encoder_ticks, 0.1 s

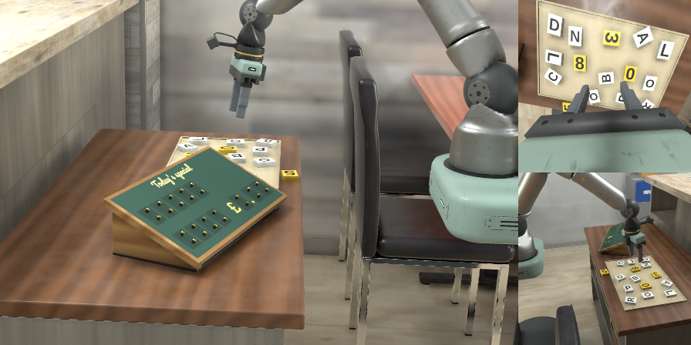R joints 43 36 22 94 -8 45 -37, 565 -243 132, 17 5 -99, 28 -96 0, 56. Torso joints 449. Camera 459 1719 590, 2 -95 -30, -100 -4 3
2539,2452,2297,3118,1953,2563,1628,56,449

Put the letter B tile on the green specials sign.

2540,2453,2299,3120,1951,2561,1630,56,424
